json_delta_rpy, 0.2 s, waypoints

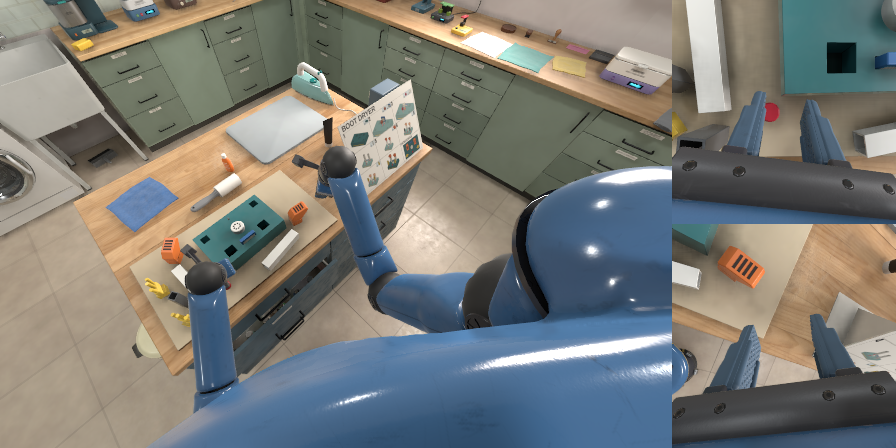R 589 -169 1106, 49 5 -87, 78 -46 42, 52. L 480 201 978, 46 13 -88, 26 -96 0, 37. Base. Camera 94 -25 1710, 49 -19 -85, -36 -93 0

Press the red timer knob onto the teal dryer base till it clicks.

{"right": {"position": {"x": 0.1, "y": 0.1, "z": -0.2}}, "left": {"position": {"x": -13.6, "y": 8.1, "z": -22.9}, "rotation": {"roll": 0.3, "pitch": -1.2, "yaw": 0.8}}, "base": {"forward": 0.0, "left": -0.1, "turn_left": 0.0}}
